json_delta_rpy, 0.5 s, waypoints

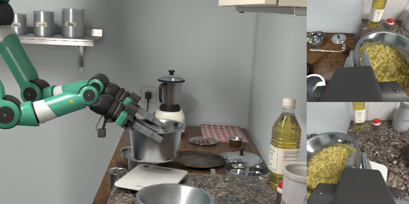R 588 -87 298, 86 7 -50, 1 -99 -13, 18. L 587 85 298, 87 -7 -50, -1 -99 14, 18. Base. Camera 601 -1511 683, -2 98 -19, 100 3 4

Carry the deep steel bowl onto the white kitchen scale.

{"right": {"position": {"x": 0.8, "y": 0.9, "z": 1.5}, "rotation": {"roll": -0.5, "pitch": 0.0, "yaw": -0.4}, "grip": 0.00}, "left": {"position": {"x": -0.1, "y": 1.3, "z": 1.7}, "rotation": {"roll": 0.8, "pitch": 0.1, "yaw": 0.2}, "grip": 0.00}, "base": {"forward": -1.4, "left": -56.2, "turn_left": 0.1}}
